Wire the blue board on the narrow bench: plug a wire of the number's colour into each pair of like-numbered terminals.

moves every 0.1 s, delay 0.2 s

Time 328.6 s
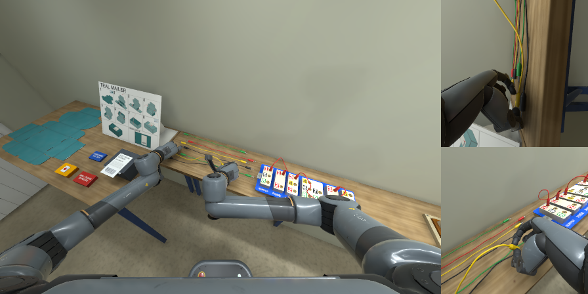C548 R503641347465570562593516534000t513539607i525556609m506545563r486543556e581605286 L433654382468568566422520441016t517476608i526431609m506456575r487459567e398603258 E500548

L500504500
L500503500
L500503499
L500504499t501496500i500503500
Lt501495500i499505500
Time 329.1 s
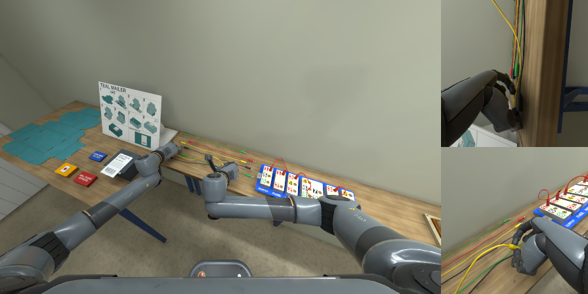C548 R503641347465570562593516534000t513539607i525556609m506545563r486543556e581605286 L433655382468568566422520441016t516476608i526431609m506456575r487459567e399604258 E500548

hold
Li500505500
Li499505500
L499504500t501499500i500505500
Lt501498500i500505500
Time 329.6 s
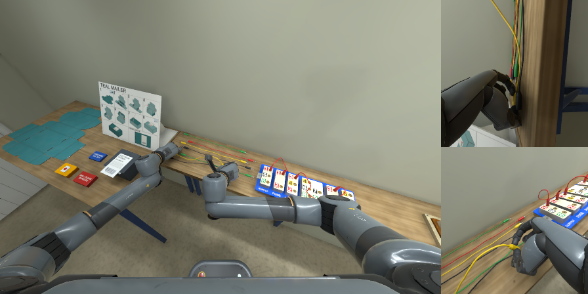C548 R503641347465570562593516534000t513539607i525556609m506545563r486543556e581605286 L434655382468568566422520441009t516471608i526436609m506456575r487459567e399604258 E500548

Lt501497500i500505500
Lt500497500i499505500
Lt500497500i499505500
Lt500497500i500505500
Lt500497500i499505500
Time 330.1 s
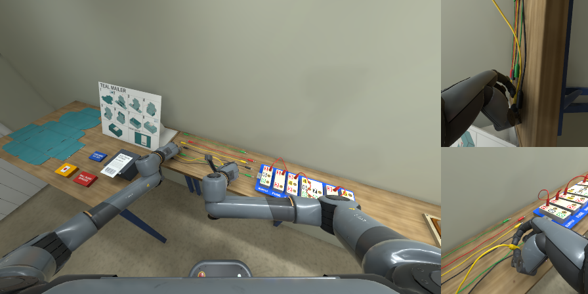C548 R503641347465570562593516534000t513539607i525556609m506545563r486543556e581605286 L434655382468568566422520441003t517469608i525441609m506456575r487459567e399604258 E500548

Lt500496500i499506500
Lt501499499i500502499
Lt501496497i499505497m500500498r500500497
Lt502493496i500507495m500500497
Lt501492496i499508496m500500497r500500497
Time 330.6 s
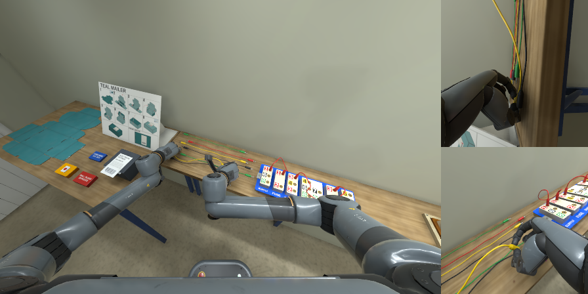C548 R503641347465570562593516534000t513539607i525556609m506545563r486543556e581605286 L434655382468568566422520441000t517466608i525443609m506456575r487459567e399604258 E500548

L498504499t501492496i499509496m500500497r500500497
Lm500500497r500500497
Lt502492496m500500497r500500497
Lm500500497r500500497
hold
